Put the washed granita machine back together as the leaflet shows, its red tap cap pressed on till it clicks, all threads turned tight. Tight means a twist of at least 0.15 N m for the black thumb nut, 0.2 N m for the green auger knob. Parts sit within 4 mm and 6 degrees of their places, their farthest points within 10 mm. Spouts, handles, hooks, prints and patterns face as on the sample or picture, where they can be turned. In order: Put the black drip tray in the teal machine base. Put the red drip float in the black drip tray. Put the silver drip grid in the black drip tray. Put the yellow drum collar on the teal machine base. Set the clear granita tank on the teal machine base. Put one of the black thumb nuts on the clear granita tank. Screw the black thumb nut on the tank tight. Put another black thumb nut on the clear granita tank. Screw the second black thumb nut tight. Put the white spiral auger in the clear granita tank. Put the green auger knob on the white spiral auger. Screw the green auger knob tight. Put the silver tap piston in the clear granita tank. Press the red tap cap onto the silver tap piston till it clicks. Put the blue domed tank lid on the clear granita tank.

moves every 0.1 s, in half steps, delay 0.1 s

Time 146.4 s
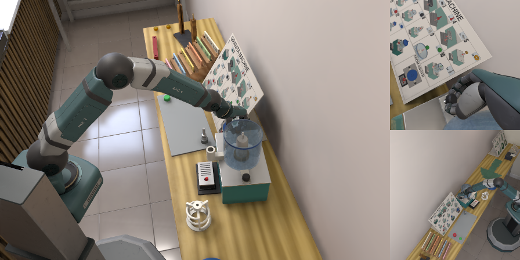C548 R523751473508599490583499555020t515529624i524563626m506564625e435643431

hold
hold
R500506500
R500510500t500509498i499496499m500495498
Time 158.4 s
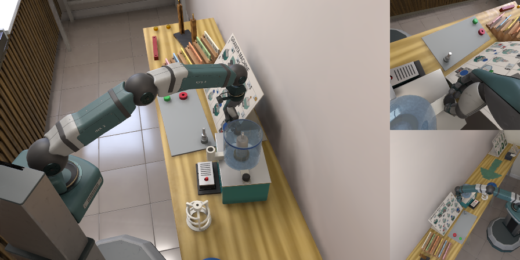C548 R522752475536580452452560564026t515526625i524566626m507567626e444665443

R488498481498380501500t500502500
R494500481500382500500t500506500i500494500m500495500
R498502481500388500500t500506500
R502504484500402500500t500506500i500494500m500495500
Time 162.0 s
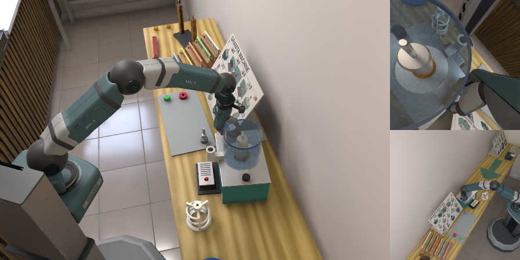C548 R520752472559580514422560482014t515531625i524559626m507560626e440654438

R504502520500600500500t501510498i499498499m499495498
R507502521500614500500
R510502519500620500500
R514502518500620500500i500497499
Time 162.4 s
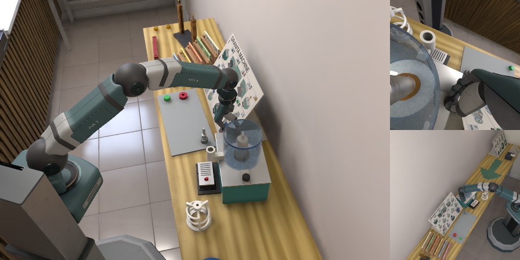C548 R521752474556580478426560530012t515533624i524559626m506560626e442660441

R517502514502620499500m500495498
R519502509503618497500
R519502505506612493500
R517502499509600490500
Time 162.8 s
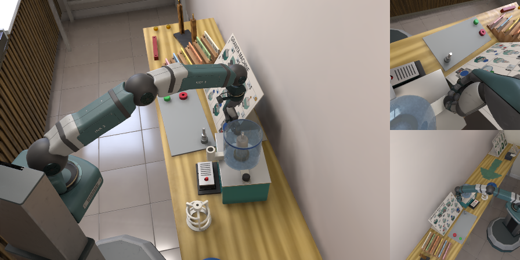C548 R522752476521580444474560576012t515533624i524558625m506560626e446672443

R510502498508562492500
R504502498503524497500
hold
hold
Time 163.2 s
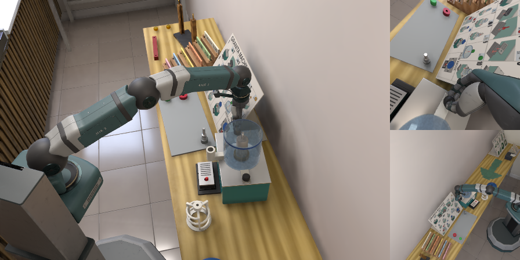C548 R523752476497582443514557581011t514533624i524558625m506560626e448673442

R502502499500496500500t501505499i499498499m500496498
R500502500498486501500t500502500i500499500m500498500
R496500500495458504500t500499500i500501500m500501500
R488500498494428507500t500497500i500503500m500504500
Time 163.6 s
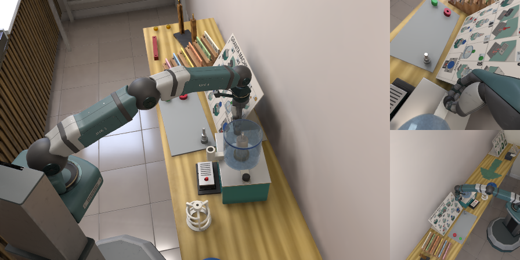C548 R523752476498582442511558581012t515533625i524559625m506560626e448674442

R485500495493402505500t499495500i500505500m500506500
R483498492495388504500t499494500i500507500m500507500
R484498487497382503500t500495500i500507500m500503500
R485498485498380501500t500499500i500503500m500501499
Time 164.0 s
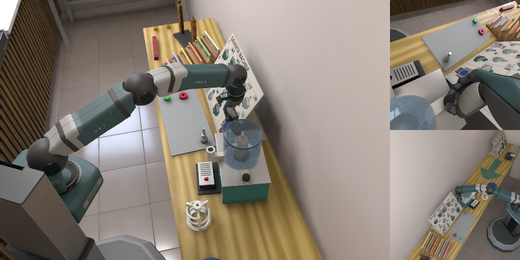C548 R522752475531580449460560569021t515528625i524564626m506566626e445669443

R488498483500380500500m500499499
R494498481500382500500t501507500i500495500m500493499
R498502481500388500500i500494500m500494500
R502504484500400500500t500506500i500494500
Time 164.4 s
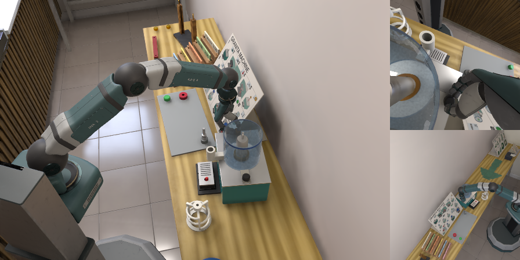C548 R521751474559580489422560515023t515528625i524566626m506565625e441657440

R501504491500442500500t500505500i500494500m500501500
R499504498500488500500t499500500i500494500
R499504507500536500500i500494500
R499504513501572502500t500506498i499498499m500497499
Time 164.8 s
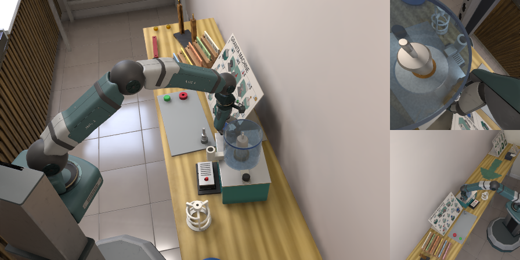C548 R521752472559579516423561480014t515532625i524559626m506562626e440654438

R503502518501600502500t501511497i499498498m500495498
R507502521501614502500
R509504522500622500500t502509498i499497499m500496499
R512504519500622500500i499496499
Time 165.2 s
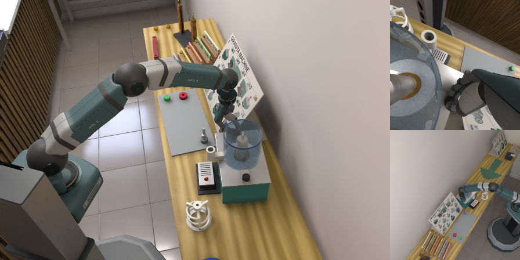C548 R521752474556580478426560529012t515533624i524559625m507561625e442659441

R515504515502622499500
R520504511503620497500
R520502507506614493500
R516502502508602492500
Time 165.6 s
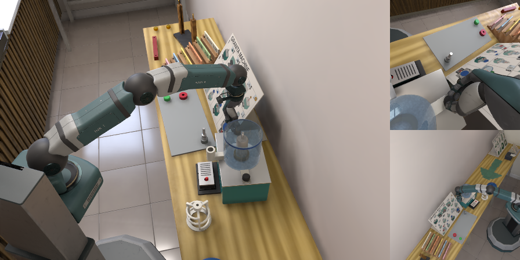C548 R522752476521580444473560575012t515533625i524559625m507561625e446671443

R511502500506564493500
R506502499503526497500
hold
hold
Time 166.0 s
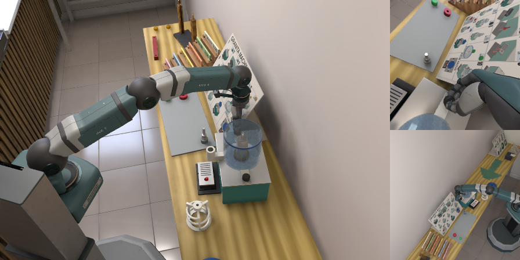C548 R523752476497582443513557581012t515533625i524559625m507561626e448674442

R500504500500498500500t502506498i499497499
R500504500500488500500t500502500i500499500m500499500
R496502500497460503500t500499500i500501500m500501500
R489500500494430507500t500497500i500503500m500504500
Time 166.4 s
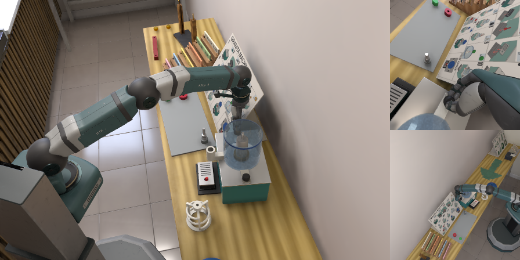C548 R523752476500582442508558581013t515533625i524559626m507561626e447673443

R486500497494402507500t500495500i500505500m500506500
R484500494495388504500t500494500i500507500m500506500
R482498488499382503500i499506500m500502500
R485498485498380501500t500498500i499503500
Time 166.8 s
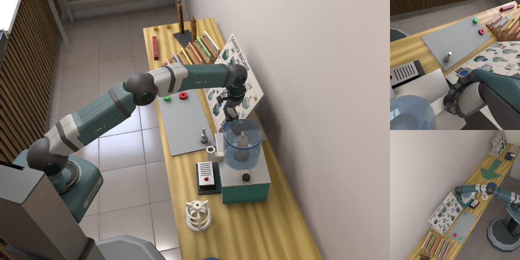C548 R522752475536580452453560564023t515528625i524565626m507567626e444665443

R490498482500380500500t500501500
R494500481500382500500t500507500i500494500m500494500
R497502482500388500500
R499504483500400500500t500506500i500494500m500494500
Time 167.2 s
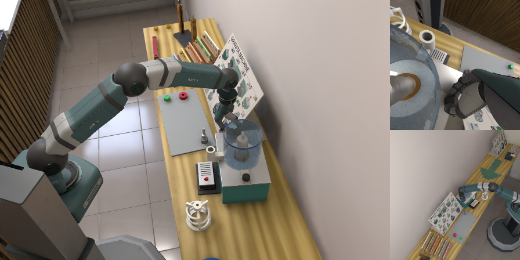C548 R521752473560580489422561515023t515528625i523566626m507566626e441657440

R501502491500442500500t500501500i500494500m500493500
R499504498498488501500i500494499m500499499
R501504508499536503500i500494499
R502502514500572500500t500507498i500498499m499496498
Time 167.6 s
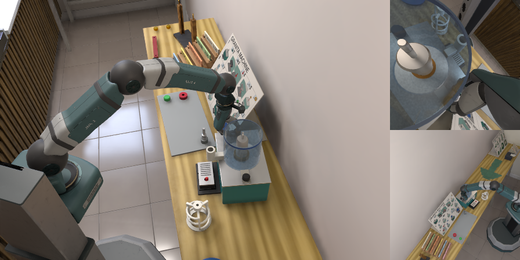C548 R520752472559580515423561480014t516530625i524559626m507559626e440654438

R503502518500600500500t501511497i499498499m499494498
R507502521500614500500
R511502521500620500500t501509498i499497499
R514502518500620500500i499496499
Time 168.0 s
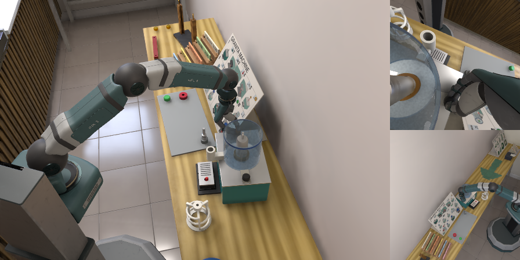C548 R521752474553580472429560537012t515532625i524558626m506560626e443663442

R517502514502620499500m500494498
R519502509503620497500
R519502505506614493500
R518502501509600490500
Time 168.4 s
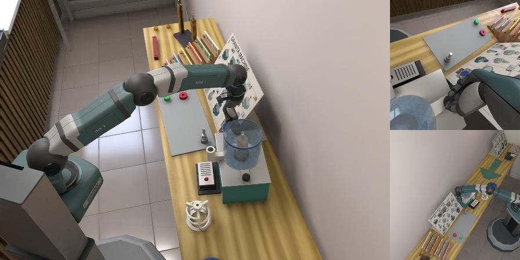C548 R522752476521580444474560575012t515533625i524558626m506560626e446672443

R512502497508562492500
R506502498503526497500
hold
hold
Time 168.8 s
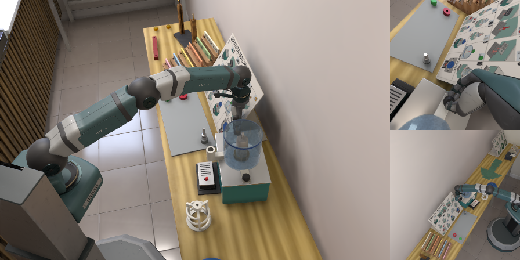C548 R523752476497582443514557581012t515533625i524558626m507560626e448674442

R501502497500496500500t501506499i500497499m500495498
R499502498498486501500t500502500i500499500m500498500
R496502500495458504500t500499500i500501500m500501500
R488500498494428507500t500497500i499503500m500503500
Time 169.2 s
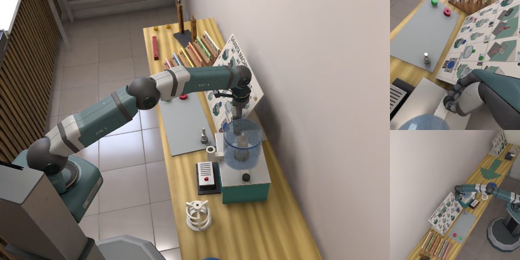C548 R523752476498582442511558581012t515532625i524558626m507560627e448674442

R485500495494402507500t499495500i500505500m500506500
R483498492495386504500t499493499i500508499m500508499
R484498487498380501500i500507499
R485498485500380500500t500499500m500502499
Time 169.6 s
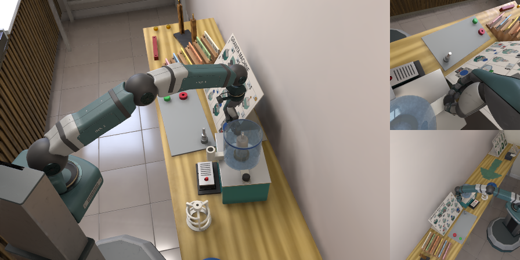C548 R522752476531580449459560569022t515528625i524563626m507565626e445669443

R488500481498382501500i500501500
R494500481498382501500t500506500i500497500m500494499
R498502481500388500500t500507500m500494500
R500502485500400500500i500496501
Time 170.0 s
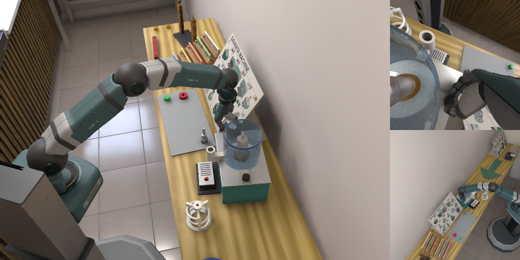C548 R521752473559580489422560515025t515527625i524567625m507566625e441657440

R501502491500442500500t500505500i500497500m500495500
R499504498500488500500t500499500i500496500m500495500
R499504507500536500500i500494500m500499500
R499502513501572502500
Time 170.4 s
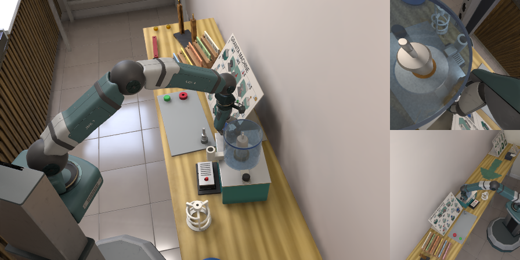C548 R521752472559579516423561480016t515531625i524563625m507560626e440654438

R504502520501600502500i500495500
R507502521501614502500i500494500
R510502519500618500500t501505499i500498499m499497499
R516502517500620500500t501509498i499497498m499495498
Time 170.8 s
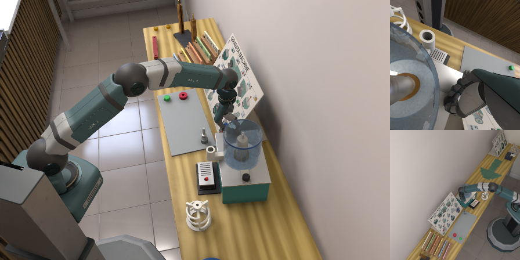C548 R521752475553580472429560537015t515530625i524558626m507561626e443663442

R519502514502620499500
R519502509503618497500i499496499
R519500503506612493500
R517500499509600492500
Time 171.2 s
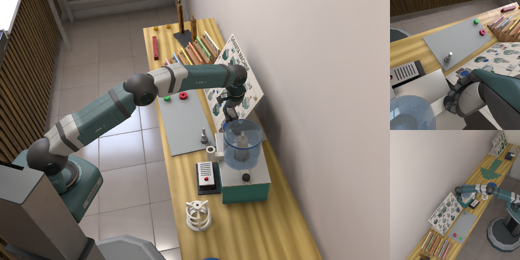C548 R522752476521580444473560575013t515531624i524558625m506560625e446672443

R510500498508562492500
R506502498503526497500
R502502499
hold
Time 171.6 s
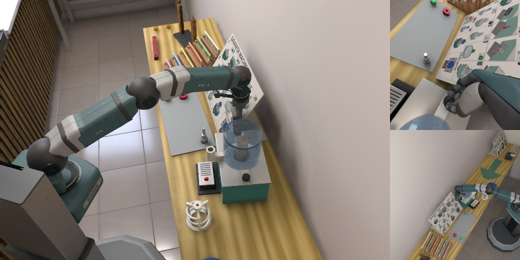C548 R523752476496582443514557581012t514532624i524558626m506560626e448674442

Rt502505499i499497499m500496499
R499502498500494500500t501502500i500499500m500499500
R499502498498486501500t500499500i500501500m500501500
R495500498495458504500t500497500i500503500m500504500
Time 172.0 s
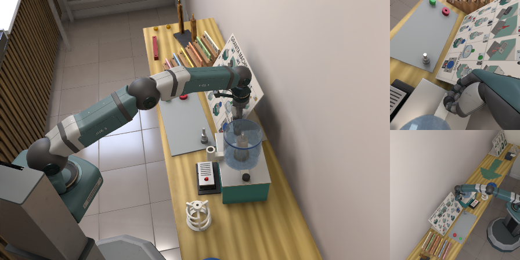C548 R523752476497582443514557581013t514532624i524558626m506560626e448674442

R490498498494426507500t500495500i500505500m500506500
R485498495494400507500t500494500i500508500m500505500
R482498493495388504500i500508499
R482498488498382501500t501500500
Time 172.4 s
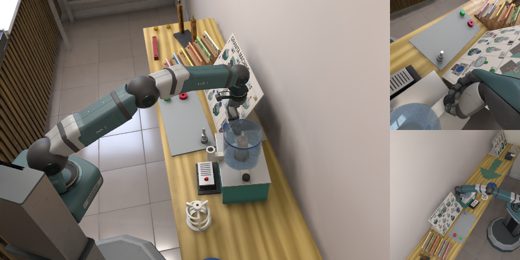C548 R522752476521580444475560576022t514527625i524563626m506565626e446672443

R486498487500380500500i500501500
R490500482498380501500i500499500
R494500481498382501500t500506500i500496500m500494499
R498502481500388500500i500495500
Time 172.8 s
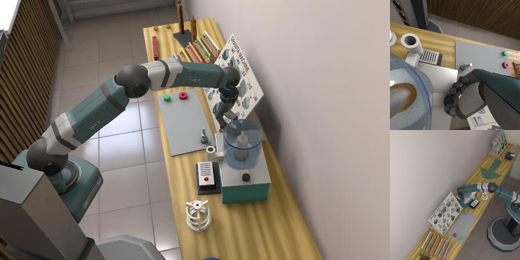C548 R521752474556580477427560531025t515527625i524568626m506566626e442660441

R500502485500402500500t500505500i500495500m500494500
R501504491500440500500t500505500i500495500m500495500
R499504498500488500500t500499500i500495500m500501500
R499502507500538500500i500495500
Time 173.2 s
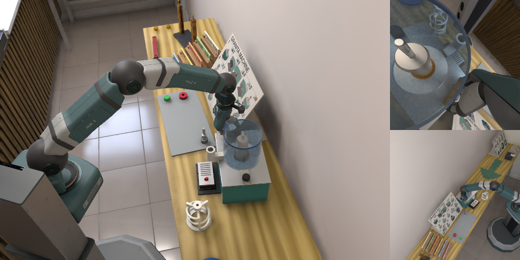C548 R521752472559579517424561479015t515531625i524561625m506560626e440654438

R499502513501574502500t500500499i500495500m500502500
R503502518501598502500t500503499i499499500m500499500
R506502519501612502500t501510498i499497499m500496499
R510502519500618500500
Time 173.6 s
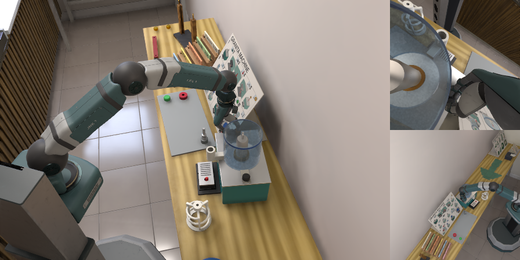C548 R520752474560580490422560514015t514530624i524558626m506562626e441657440

R514502518500620500500t502508498
R517502514502620499500i499496498
R519502509503618497500
R519502505506612493500
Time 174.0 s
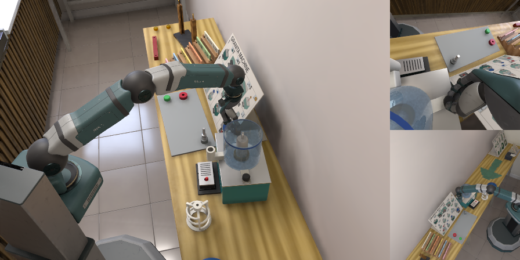C548 R522752476532580449459560568012t515532624i524558626m506560625e445669443

R516500502509600492500
R511500500506562493500
R504500498503524497500
R502502499
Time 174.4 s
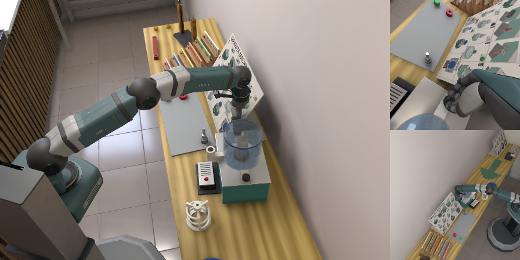C548 R523752476496582443514557581012t515532624i524558625m506560626e448674442

hold
Rt501505499i499498500
R500502500500496500500t500502500i500499500m500499500
R498502501498486501500t500499500i500501500m500501500
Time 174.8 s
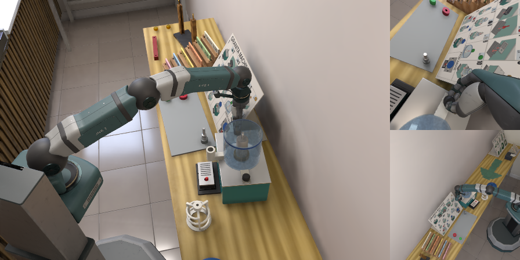C548 R523752476496582443514557581012t515532624i524559625m506560626e448674442

R494500501495458504500t500497500i500503500m500504500
R488498498494428507500t500496500i500505500m500505500
R485498495494402507500t500496500
R484498494495388504500
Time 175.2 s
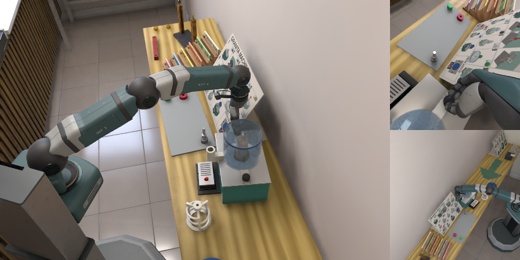C548 R523752476510580442490559580018t515530624i524562625m506563626e447673443

R483498490499380503500t500499500
R485498485498380501500i500502500m500501500
R490498481500380500500
R494500481500382500500t501506500i500495500m500494500
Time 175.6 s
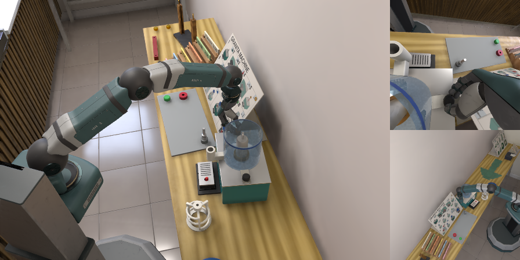C548 R521752474553580471430560538023t515527624i524565625m506566626e442660441

R497502482500388500500
R500504485500402500500
R501502491500442500500t500505500i500494500m500494499
R501502497500488500500t500503499i499497499m500497499
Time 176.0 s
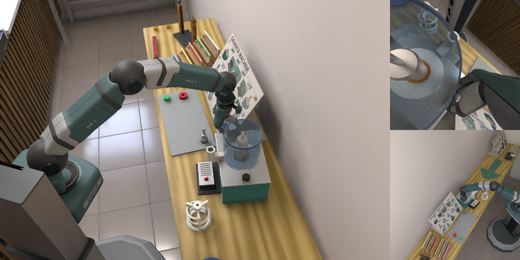C548 R520752473559579515423561481014t515532625i524560626m506560626e440654438

R501502506500536500500t500507498i499497499m500497498
R502502514501572502500
R503502518501598502500t501509498i499496499m500495498
R506502519500612500500t501508498m500494498
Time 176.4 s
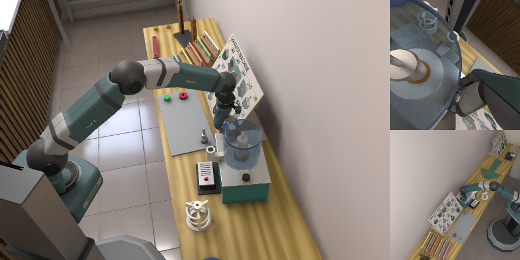C548 R520752473560580496421560506012t515533624i524559626m506560626e441657440

R510502519500618500500i499495499
R514502518500620500500
R517502514502620499500
R519502509503618497500
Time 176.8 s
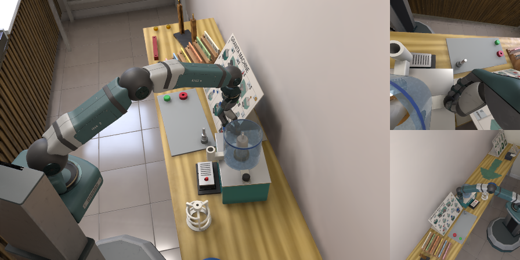C548 R521752475542580457445560558011t515533624i524559626m507560626e444666443

R519502505506614493500
R518500501509600492500
R512500497506562493500
R506502498503524497500
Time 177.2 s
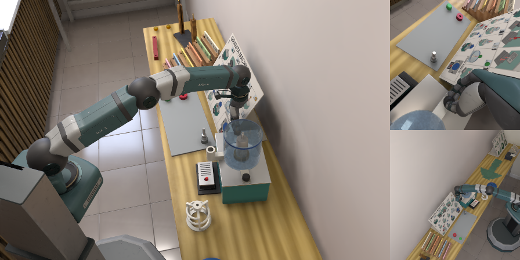C548 R523752476501581442505558581011t515533624i524558626m507560626e448674443

hold
hold
R501502497500494500500t502506499i500497499m499495498
R499502498498486501500t501502500i500499500m500498500
